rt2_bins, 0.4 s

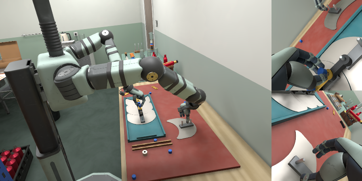R 577 -257 870, -1 0 -100, 28 96 0, 48, tips 12 9 105, 20 70 106, 5 70 106, -8 34 55. L 432 -9 885, -1 -3 -100, -94 35 0, 8, tips 13 -29 104, 21 -51 105, 5 -50 105, -9 -36 47. Base. Camera 39 -874 1434, 36 83 -43, 89 -44 -10

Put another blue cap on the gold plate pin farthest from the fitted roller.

0 128 128 128 128 128 128 101 128 128 128 128 128 128 128 128 128 128 128 128 129 128 126 127 129 128 255 128 128 128 128 128 128 128 128 128 128 128 128 128 128 128
